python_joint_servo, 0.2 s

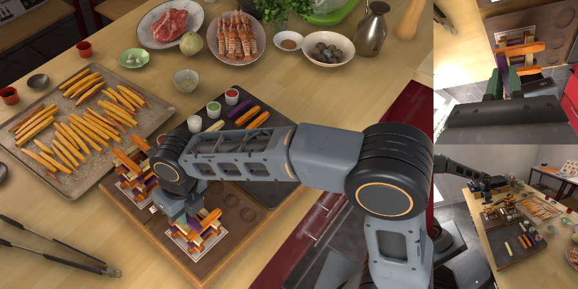R joints -7 12 107 1 61 21, 471 49 181, 0 1 -100, -25 -97 -1, 14. Torso joints 535. Camera 196 384 930, 31 -54 -78, -87 -49 -1
arm.servo_j([-0.114, 0.208, 1.859, 0.009, 1.071, 0.361])
arm.gripper.move(0.014)
torso.move(0.535)

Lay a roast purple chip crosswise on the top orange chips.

arm.servo_j([-0.112, 0.225, 1.884, 0.009, 1.031, 0.358])
arm.gripper.move(0.012)
